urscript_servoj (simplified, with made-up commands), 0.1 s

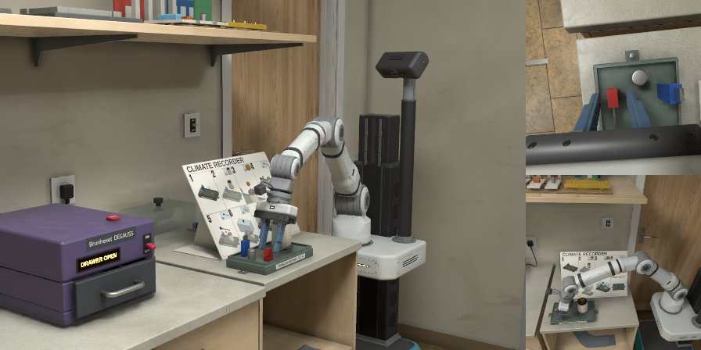R joints -13 42 65 -5 55 14, 779 144 64, 33 0 -94, 1 -100 0, 36. Torso joints 299. Camera 2297 1236 555, -80 -58 -15, -59 81 0
servoj([-0.2185, 0.7287, 1.1277, -0.0832, 0.9553, 0.2408])
rq_move(172)
set_torso([0.299])

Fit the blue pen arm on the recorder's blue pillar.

servoj([-0.2200, 0.7049, 1.1154, -0.0815, 0.9911, 0.2386])
